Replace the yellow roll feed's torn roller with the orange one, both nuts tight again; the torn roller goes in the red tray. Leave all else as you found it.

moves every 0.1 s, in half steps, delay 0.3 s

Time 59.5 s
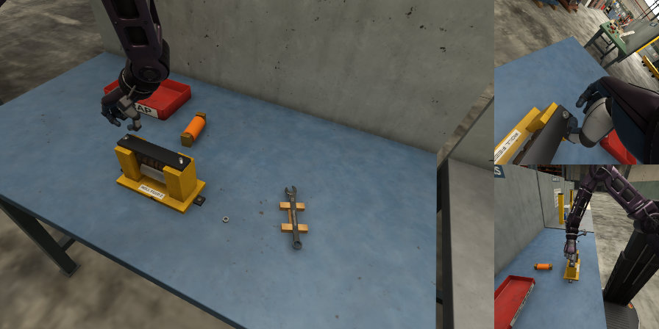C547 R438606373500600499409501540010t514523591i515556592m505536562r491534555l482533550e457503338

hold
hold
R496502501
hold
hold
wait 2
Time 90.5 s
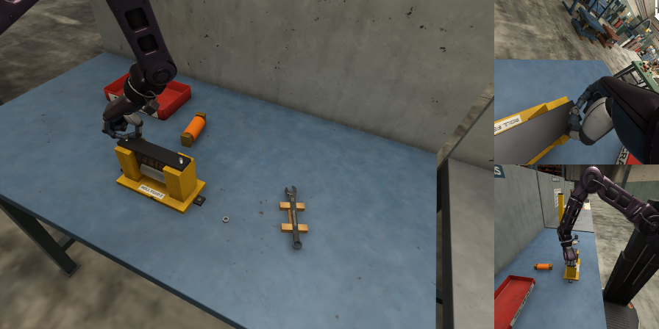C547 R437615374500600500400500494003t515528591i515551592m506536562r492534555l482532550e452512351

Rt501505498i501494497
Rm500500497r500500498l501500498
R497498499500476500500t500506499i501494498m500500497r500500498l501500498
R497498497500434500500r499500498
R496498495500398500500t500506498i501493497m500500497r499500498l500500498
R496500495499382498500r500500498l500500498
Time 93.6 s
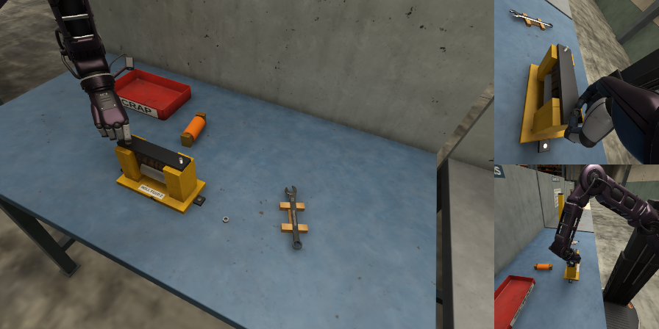C547 R437615373501600501541501409008t514524590i515553592m506537555r492535549l482534544e434514361

R498498501501618502500r500500502l501500501
R498498501501618502500m500500502
R499498503501618502500l500500501e527486478
R498500501501618502500r500499501l500500501
R501500502500618500500l500500501
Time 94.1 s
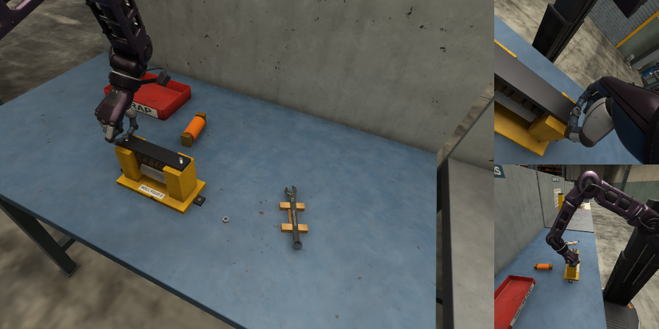C547 R437615374500600501444501417007t514525590i515554592m506536561r492534554l482533548e444517358

R500498500500594500500t500504500i500495500l500500501
R500498500500550500500
Rt500504500i500495500
R497500499t500498500i500499500
R497500499502474499500t501500499i501497498m500500499
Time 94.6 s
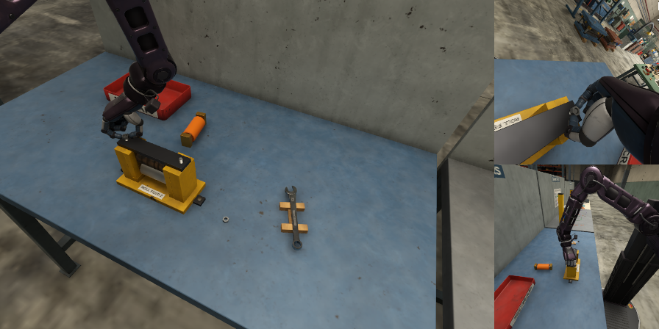C547 R437615374500600500400500493005t514527590i515552592m506537562r492533555l482533550e451512351

R497498497502430499500t501503498i501495497m500500497r500500498l500501498
R497500497500396500500t501506497i502493496l501500498
R497500497499382498500i501494497m500500497r500500497l501500498
R499500496499380498500t500506498i501493497m500500497l501500498
R498498494499382498500r500500498
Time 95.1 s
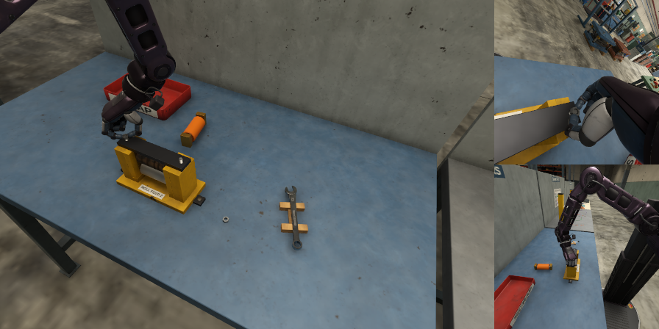C547 R437615374500600501406501467003t515527590i515550592m506537561r492533554l482533549e450513352

R501498496499382498500m500500497r500500498l500500498
R501498496499382498500r500500498l500500498
R503500495499380498500m500500497r500500498
R503500497499382498500e455486511
R503498497499382498500m500500498r500501498l500501498
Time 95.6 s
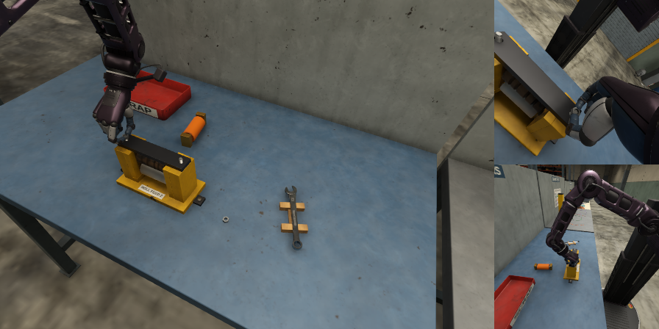C547 R437615374500600501478501402002t515528590i515549592m506537556r492533551l482533546e442517359

R504498499499382498500
R504498499500380500500
R504498499500382500500m500501499r499501499l500501499
R504498501501380497500
R505498503501380497500
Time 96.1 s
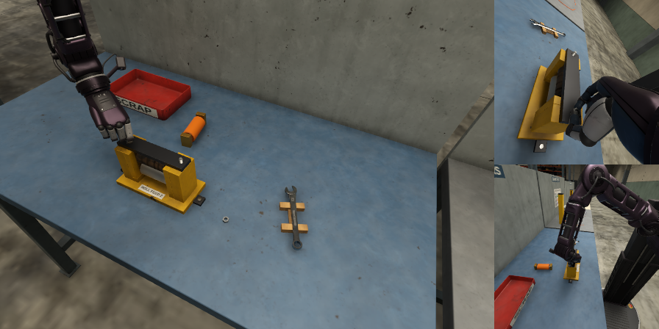C547 R437615373500600500571500429002t514528590i515549591m506537554r492534548l482534543e432513361

R502498499500406500500t501504499i501497499
R499500498498452501500t500501500i500501500m500499501r501500500
R500500500500510500500t500498500i500502500
R500500500500560500500t499497500i499503500
R497498499502594499500
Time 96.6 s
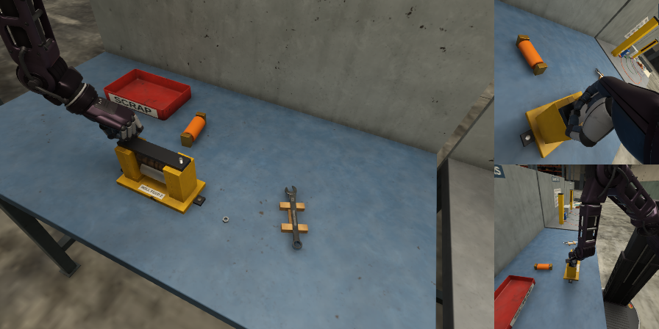C547 R438615373500600501599500513003t514527591i516548592m506538553r491535548l482535543e419506360

R497500497501606502500
R497500497501608502500
R497500497501608502500t501501500i500502500m500500503r499499502l500498502
R495500497501608502500m500500504
R496500499501608502500m500500505r499499505l500499504
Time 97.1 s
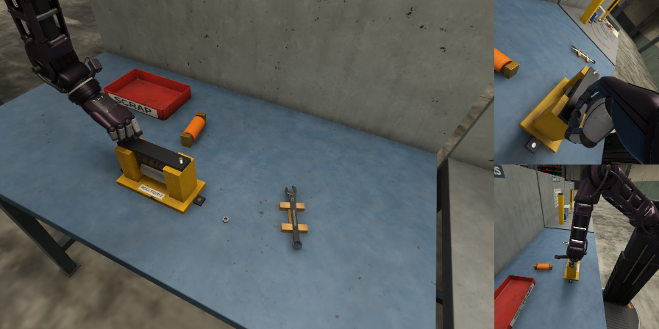C547 R438615373500600501589500455008t513524591i515552592m506537554r492535548l482535543e424508360

R496500499499608503500m500500505r500500503
R496500499499608503500m500500504l500500502
R498500501500608500500m499500503r500500502l500500501
R498498501500606500500l500500501
R498498501500582500500t500505500i500495500r500500503l501500503
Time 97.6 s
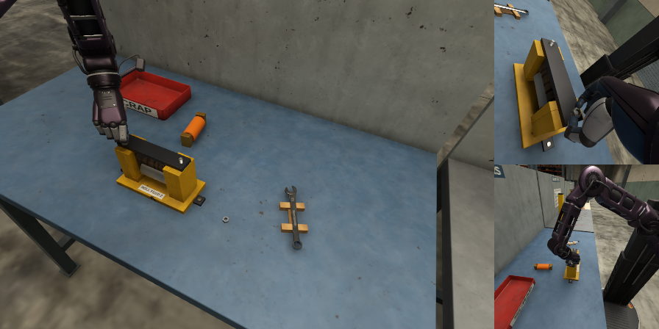C547 R437615373500600501518501402008t514525591i515553592m506536560r492534552l482533547e436515360

R497500499501544502500m500500501
R497500499i500495500
Rt500498499i500499499
Rt501500498i501497498
Rt501503497i501495497m500500498r500500498l500500498
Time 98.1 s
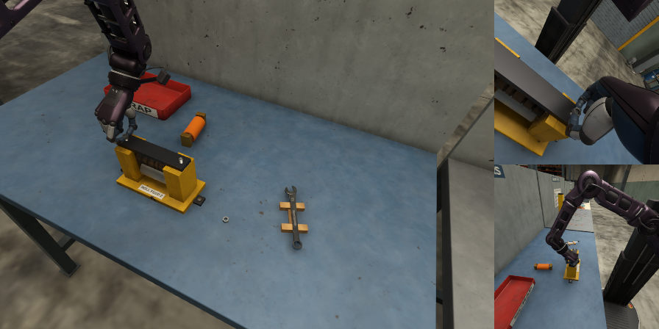C547 R437615374500600501455500411003t514528591i515551592m505536562r492534555l482533550e443517358

Rt501505497i502493496m500500497
R499500498499492498500i501493497r500500497
R499498498499454498500t500505498i501493497m500500497l501500498e480502511
R499498496500414500500m500500497r500500498
R499498496500388500500r500500498l500500498
R499498496499382498500m500500497r500500498l500500498
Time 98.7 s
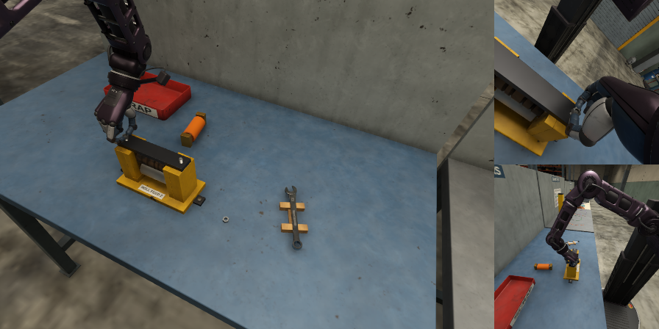C547 R437615374500600501456501410002t515528589i516550591m505536560r492534553l482533548e443517358

R501498496499382498500r500500498
R501498497499382498500e449472505
R501498497500382500500m500500498r500500498l500501498
R501498497500390500500t501504499i501495498l500500499
R499498498500430500500t500501499i500498499m500501500r500501500
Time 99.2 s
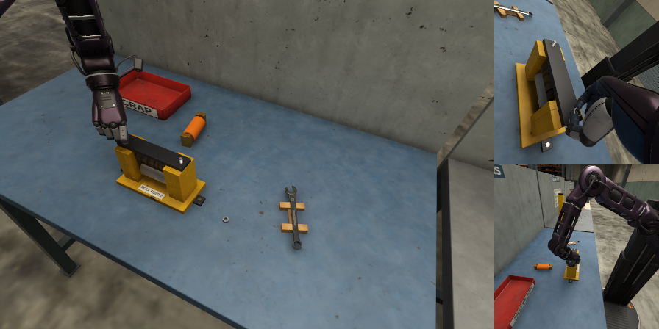C547 R437615373500600501540500409002t514528590i515549591m505536556r492534550l482533545e434515361

R499498498500478500500t500499500i500501500m500500501r500500501l500500501
R500500500502538499500t500497500i500503500l500500501
R500500500502580499500
R497500499500604500500
R497500499499608503500i500502500m500500501r500500501l500500501
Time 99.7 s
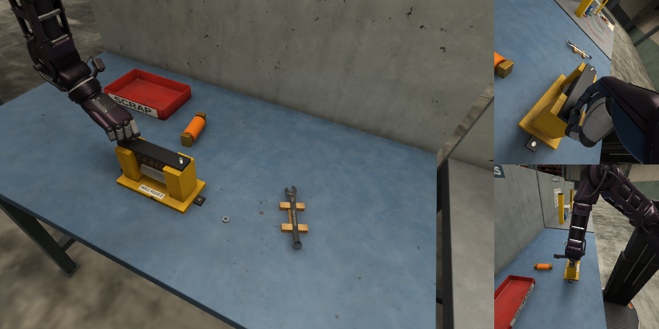C547 R437615373500600500590500457004t515527590i515550592m505537554r492534549l482533544e425509361

R496500499501608502500t500501500m500500503r500500502
R496500499500606500500i499501500m500500505l500499503
R496498499500608500500i499501500m500500505r500500502l500499503
R498498501501606502500t500500501m500500504l500500503
R498500501501608502500r500500502
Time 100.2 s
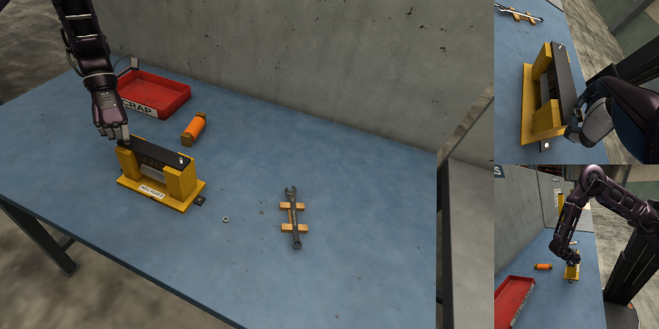C547 R437615373500600501532501405007t515525590i515553592m505536556r492533551l482533546e435515361

R498500501501608502500
R500500500501606502500m500500501r500500502l501500501e524492484
R500498500500600500500t500505500i501495500r500500502
R500498500500564500500
Ri501495500
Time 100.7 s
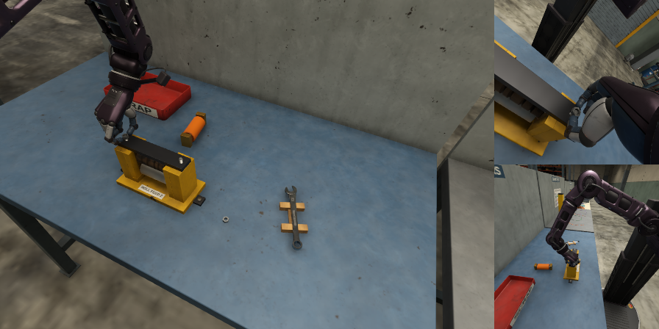C547 R437615374500600501444501417007t515525591i515554592m505536561r492533554l482533549e444517357

Rt500498499i500499499
R497500499500490500500t500501498i500497498m500501499r500501499
R497500499500456500500t501504497i501494497m500500497r500500498l500500498
R497498497500418500500t501505497i501494496r500500497
R497498497500396500500t501506498i502493497m500500497
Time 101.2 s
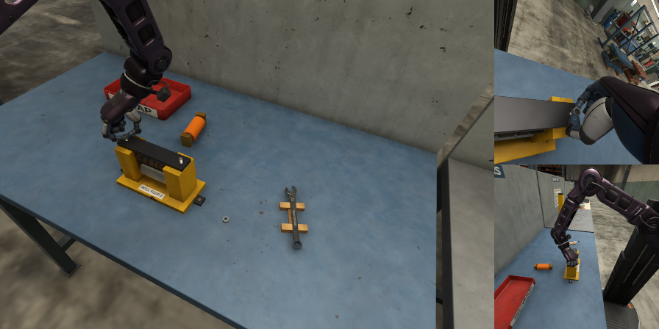C547 R437615374500600500413500451003t514528591i515551592m505536562r492533555l483533550e447515355

R499498496499390498500i501493497m500500497r500500498l500500498
R499498496501390497500r499500498
R501498496501390497500m500500497r499500498l501500498
R501498496499390498500r500500498l501501498
R501498496499390498500
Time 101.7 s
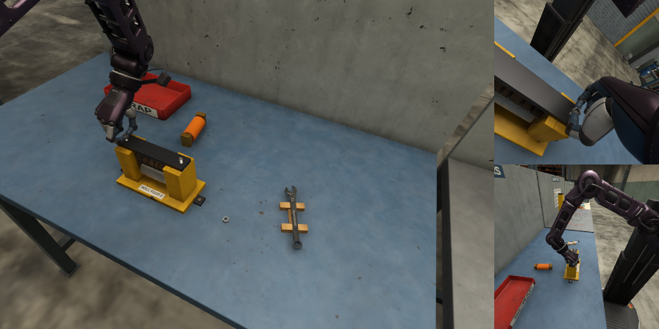C547 R437615374500600500460500409002t515528590i516549591m505536558r492533552l482533548e442517359

R501498497499390498500m500500498r500501498l500500498e454478507
R501498497500390500500
R501498497500392500500
R504500499500392500500m500501499r500501499l500501499
R504498499499392498500
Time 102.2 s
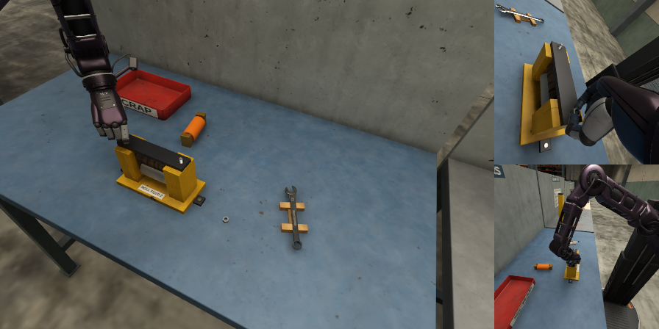C547 R437615373500600501550500413002t515528590i515549591m505536555r492534550l483534545e433514361

R502498499501398497500
R501498497500430500500e456484496
Rr499501499l500501499
hold
hold
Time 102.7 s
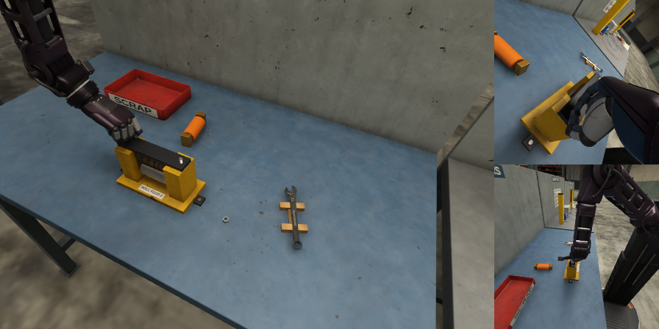C547 R438615373501600501599499487003t514528590i515548591m505537553r492535548l482534543e420507360

hold
R500488500
R499480498e515484489
R496474487500508500500e527482485
R489480472500518500500e523486488
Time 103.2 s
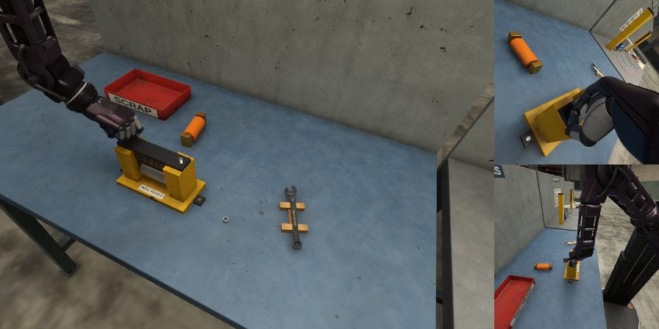C547 R438615373500600500600500500003t515528590i515548591m505537553r491536547l482535543e417506360

R475496445500540500500
R464520424500560500500
R456550418500574500500
R454576427500578500500
R459596442500574500500e522606545
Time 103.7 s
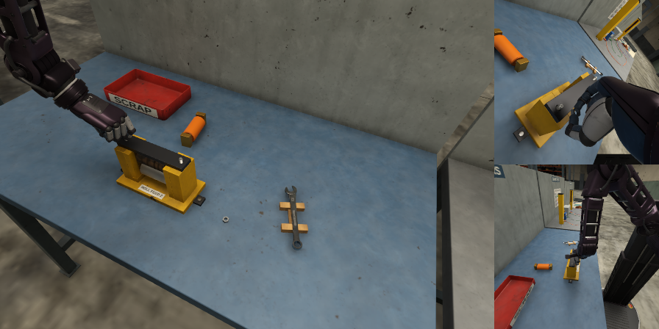C547 R435611366500600501598500482003t515528590i515548591m505537553r491536547l482535543e421503357

R464606457501564502500
R473604469501550502500
R480590479499534503500
R490566489501518502500
R496546495
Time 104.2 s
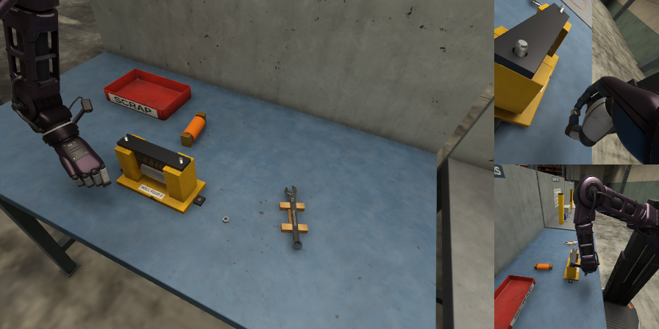C547 R425632352501600501572500430003t515528590i515548591m505537553r491536547l482535543e425522366

R499532498
R497524499500500500500t500505497i501496498
R497514499t500502499i500499499
Rt500499500i500501500
R499500498501498502500t500497500i499503500
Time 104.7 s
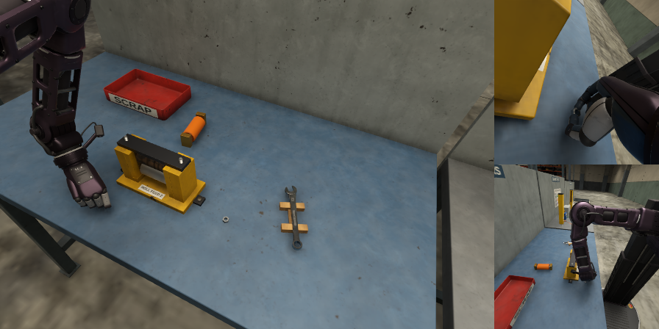C547 R424646350500600501563500423003t515528590i515548591m505537553r491536547l482535543e429540369

R499500498t500494502i499505501
Rt500494501i499508501m500499504r500500503l500499503
Rt500494501i499508501m500500505r500499503
Ri499507501m500500505r500498506l501498505
R500490500t500497500m500500505r500499503l500499502
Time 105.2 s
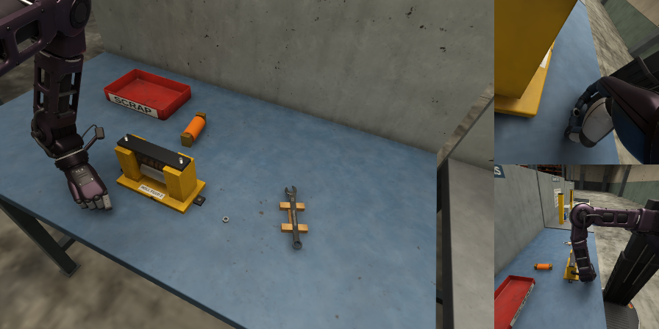C547 R424647350500600501564500423008t514524590i515552591m505537553r491536547l482535543e429541369

R499472498t500499500m500500505r500499505l501499504
R501450497500502500500t500503499i500497499m500500503r500500503
R502434499500506500500t500506499i501493498m500500499r501500500l501500500
R508422504500512500500t500501500i500499500m500500501r500500501l500500501
R515412508499518498500t500503499i500498499m500499500r500500499l501500500
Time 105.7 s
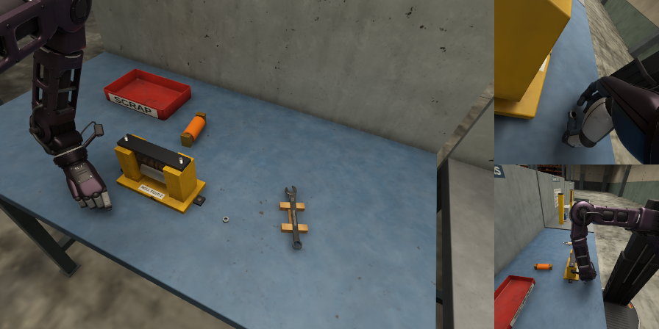C547 R424643350500600501564501423016t514519590i514559592m505537561r491534554l482533548e430539369

R527406512499530498500t500498500i500500501m500500502r500500501l500500501
R537400517499544498500t500501499i500497499m500500499
R554400524500562500500t500499501i500501501m500500501r500500501l500500501
R570408531500578500500
R583428540500590500500m500500501
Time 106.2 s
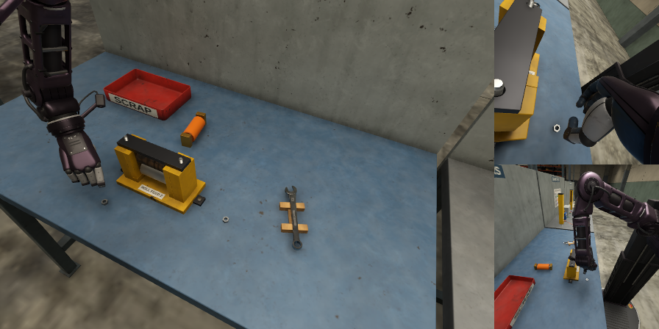C547 R428623352500600501551501414010t514523590i515555591m505536562r492534555l482533549e432520364

R591452545500596500500
R586474543500588500500
R571488535500572500500
R546496523500548500500
R520498510500524500500
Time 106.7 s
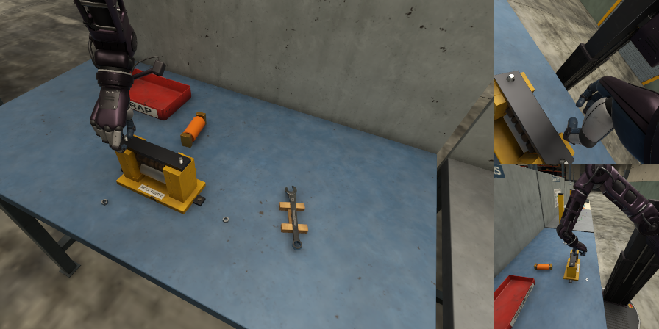C547 R446606361500600501484501401011t514523590i515556592m505536563r492534555l482533550e445505350

hold
hold
hold
R497500499
Rt500498503i499504504m500500503
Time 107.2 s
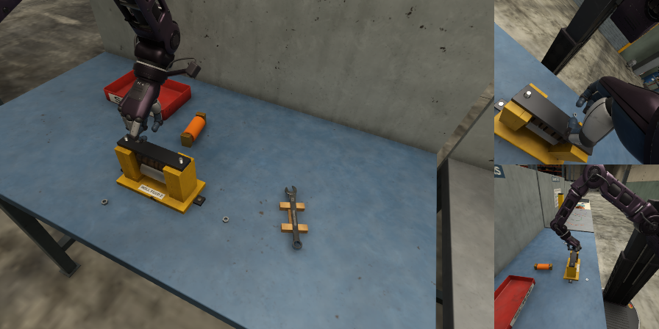C547 R454605365500600500456500410011t514523590i515556592m505536563r492534555l482533550e451509349

Rt500489511i500514512m499502517
Rt500480514i500526513m499519535
Rt500474510i505525508m500547538
Rt499477503i505517501m501545525
Ri505507499m501532508
Rt499494499i502503499m501515500
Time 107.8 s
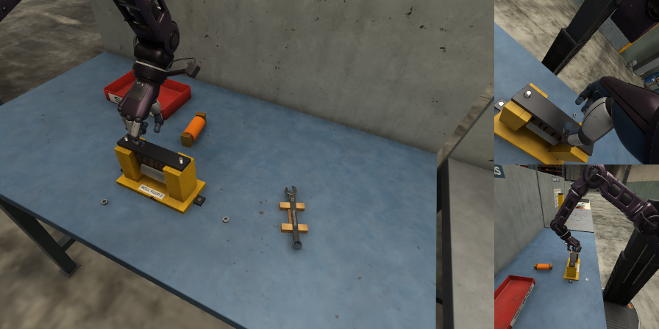C547 R454605365500600500456500410029t514513601i514571604m504538581r492534555l482533550e451509349

Rt499498499m500508499
hold
R497502499t500506501i500494501m500495500
R497518499i500492501m500494500
R497536499i500492501
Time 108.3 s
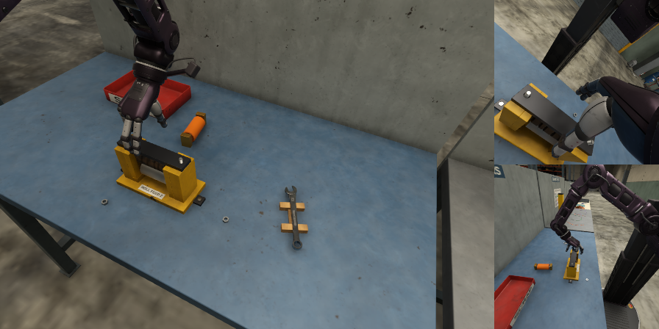C547 R454605365500600500457500410081t513490603i519588604m505587605r492534555l482533550e451509349

R497540499i500495500m500495500
R497536499i501495500m500495500
R497528499i501495500m500495500
R497522499t500495499i500495500m500495500
R497512499501498497500i500495500m500495500
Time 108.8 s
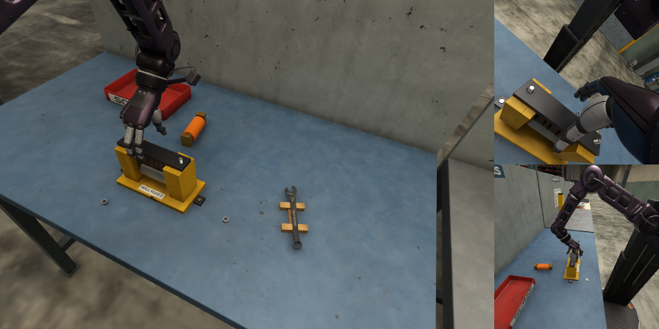C547 R454610365500600500457500410073t513495604i519580605m505582605r492534555l482533550e451513351

Ri500495500m500495500
Ri500495500m500495500
Ri500495500m500495500
Ri500495500m500495500
Ri500495500m500495500
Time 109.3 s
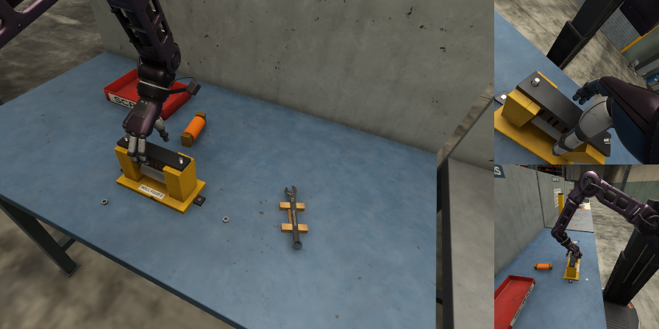C547 R454615365501600501457501410069t513491604i520572605m505574605r492534555l482533550e452516353

Ri500495500m500495500
Ri500495500m500495500
Ri500495500m500495500
Ri500495500m500495500
Ri500499500m500495500
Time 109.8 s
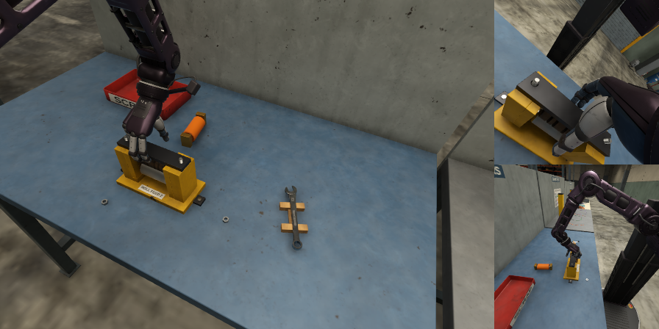C547 R454615365501600501457501410062t513491604i520564605m505567605r492534555l482533550e452516353

Ri500501500m500495500
Rt500503501i500498500m501500500
Rt500509502i499495499m500498499l500500499
Rt500517503i499491498m500494498r500500498l500500498
Rt500524502i499488497m499490496
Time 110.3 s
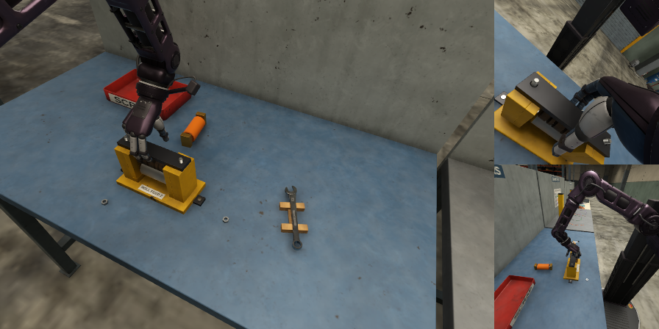C547 R454615365501600501457501410057t513491604i520561606m505560606r492534555l482533550e452516353

Rt500521501i499488497m499490497r500500497l501500498
Rt500514499i499489497m500491497l501501498
Rt500509499i499489497m500491497r500500498
R499494504r500500498l500500498
R499488503r500500498l500500498
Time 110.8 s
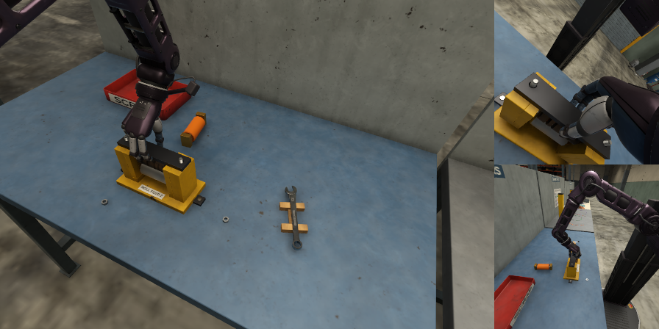C547 R454615365501600501457501410032t513513607i520557605m505557604r492534553l482533547e452516353

R501486502i498489497r500500498
R501488502r500500498l500500498
Rr500500498
Rt501508499r500501498l500501498
hold
hold
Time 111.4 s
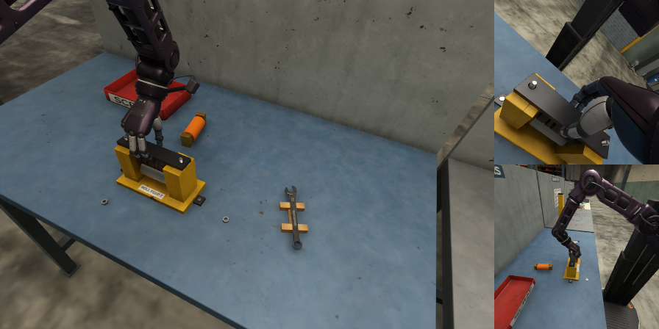C547 R454614364501600500457501410031t513513607i520557605m505557605r492534550l482534545e451515352

R499498504r500501499
Rt500507500i499492498m500493498
R499500504t500502500i500497499m500498499
R499502504t500499500i500501500m500501500r500499501
R499504504500500500500t500497500i500503500m500503500
Rt500494499i500504500m500504500
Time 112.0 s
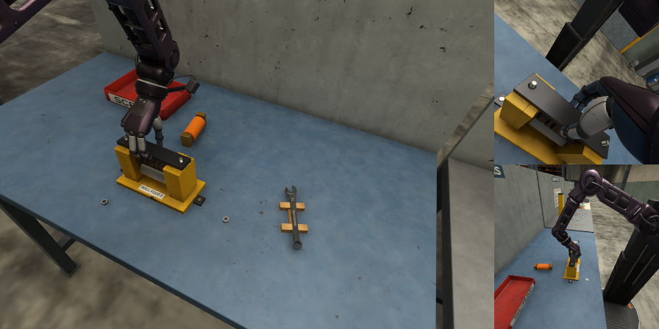C547 R454614364501600500457500410032t513513606i520557605m505557605r492535547l482535543e451515352

R499502503t500487498i500516500m500516500r500500503l500500502
Ri499522499m500522499r500499503l500499502
Rt500494499i499514500m500515500r500499503l500498505
Ri500503500m500504500r500500504l500499503
Rt500504500i500495500m500495500r499500505l500499505
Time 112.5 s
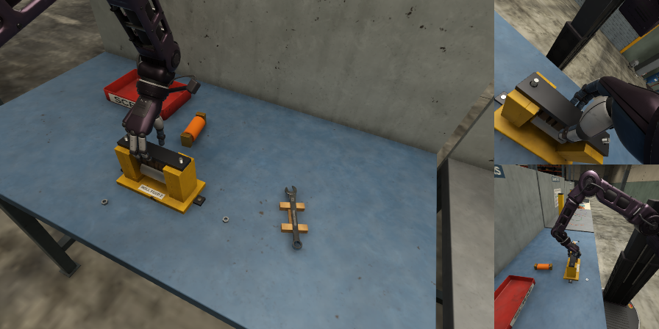C547 R454615365500600500457501410045t513507606i520565606m506565605r492534549l482535543e452516353

hold
Rt500504500i500496500m500495500
Rt500504500i500495500m500495500
Rt499504500i500495500m500495500
Rt499504500i500495500m500495500
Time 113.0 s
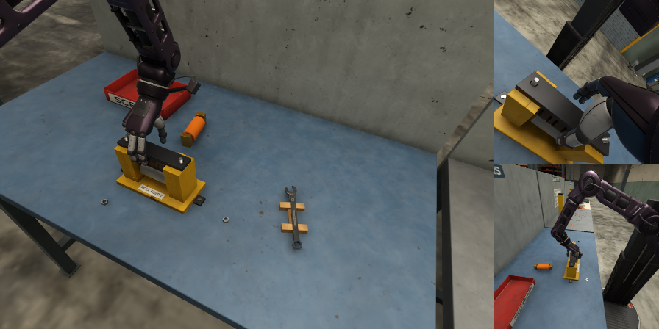C547 R454615366500600500457500410060t513503605i520575605m506576605r491533555l482532550e452516353

Rt500504500i500495500m500495500
Rt500504500i500495500m500495500
Ri500495500m500495500
Rt500504500i500495500m500495500
Rt500504500i500495500m500495500
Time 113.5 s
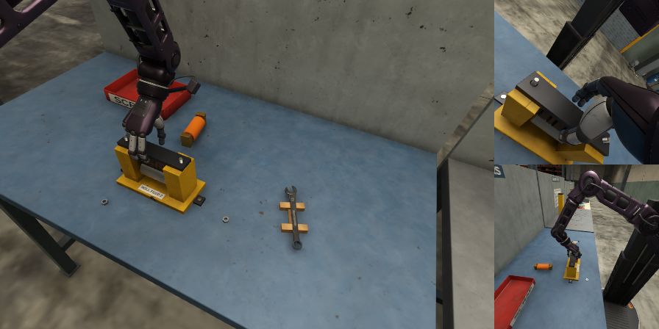C547 R454615365500600500457500410047t512508605i520568605m505568605r491533556l482532550e452516353

Rt500504500i500495500m500495500
Rt500504500i500499500m500495500
Rt500505500m500501500
Rt500501500i500498500m500499500
R500500500t501509498i500493499m500495498r500500499l501501499
